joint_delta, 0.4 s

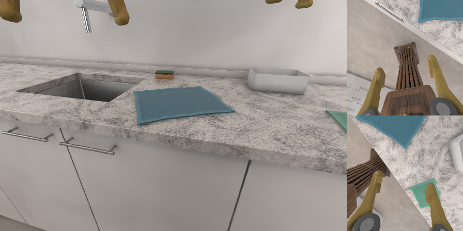R joints 155 -3 -45 101 23 -64 -52, 385 -453 1268, 0 1 -100, 0 -100 -1, 100. L joints 122 2 75 83 123 82 -105, 426 -60 1226, 0 0 -100, 0 -100 0, 100. Torso joints 535. Camera 169 -47 1206, 76 -46 -47, -52 -86 1

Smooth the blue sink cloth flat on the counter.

R482507520497506520493496 L499502499502500500499500
